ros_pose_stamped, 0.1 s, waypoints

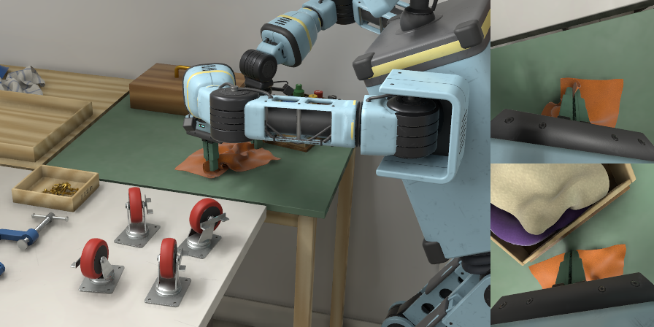R 504 -141 873, 0 0 -100, -86 51 0, 2. L 551 36 884, -7 3 -100, 94 -33 -7, 2. Base. Camera -161 1634 1748, 33 -84 -44, -93 -37 1
right_pose: {position: {x: 0.5037, y: -0.1406, z: 0.8733}, orientation: {x: -0.493, y: 0.870, z: 0.002, w: 0.002}}
right_gripper: {position: 0.0022}
left_pose: {position: {x: 0.5509, y: 0.0364, z: 0.8839}, orientation: {x: -0.815, y: -0.578, z: 0.020, w: 0.031}}
left_gripper: {position: 0.0021}
base: {forward: 0.0000, left: 0.0000, turn_left: 0.000}

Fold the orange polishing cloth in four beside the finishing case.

right_pose: {position: {x: 0.5034, y: -0.1408, z: 0.8713}, orientation: {x: -0.491, y: 0.871, z: 0.002, w: 0.000}}
right_gripper: {position: 0.0000}
left_pose: {position: {x: 0.5333, y: 0.0401, z: 0.8989}, orientation: {x: -0.818, y: -0.574, z: 0.021, w: 0.032}}
left_gripper: {position: 0.0000}
